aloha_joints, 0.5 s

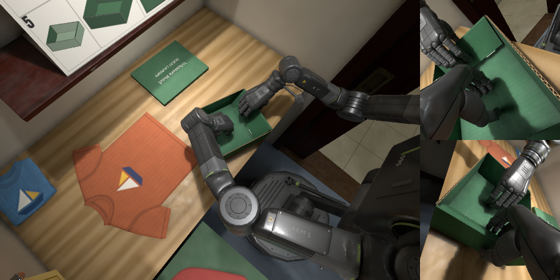R joints 32 12 -25 91 -131 83 143, 479 -56 46, 1 3 -100, 38 92 3, 37, tips 15 22 124, 21 74 125, 4 74 125, -12 72 122, -28 74 110. L joints 72 21 -90 51 119 -71 -92, 516 91 17, 0 -1 -100, 36 93 0, 37, tips 15 -21 124, 21 -72 125, 4 -73 125, -13 -73 122, -27 -75 109. Torso joints 322. Base. Camera 368 413 857, 19 -31 -93, -76 -64 6
[1.260, 0.359, -1.572, 0.888, 2.081, -1.232, -1.608, 0.38, 0.015, -0.021, 0.124, 0.021, -0.072, 0.125, 0.004, -0.073, 0.125, -0.013, -0.073, 0.122, -0.027, -0.075, 0.109, 0.550, 0.209, -0.428, 1.586, -2.293, 1.454, 2.491, 0.39, 0.015, 0.022, 0.124, 0.021, 0.074, 0.125, 0.004, 0.074, 0.125, -0.012, 0.072, 0.122, -0.028, 0.074, 0.110, 0.322, 0.000, 0.000, 0.000]

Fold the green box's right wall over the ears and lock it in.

[1.238, 0.352, -1.576, 0.865, 2.076, -1.226, -1.631, 0.23, 0.016, -0.023, 0.124, 0.021, -0.069, 0.125, 0.004, -0.073, 0.124, -0.013, -0.072, 0.122, -0.027, -0.075, 0.109, 0.577, 0.204, -0.461, 1.551, -2.324, 1.482, 2.501, 0.14, 0.015, 0.030, 0.123, 0.021, 0.068, 0.124, 0.004, 0.070, 0.124, -0.012, 0.069, 0.122, -0.028, 0.069, 0.110, 0.322, 0.000, 0.000, 0.000]
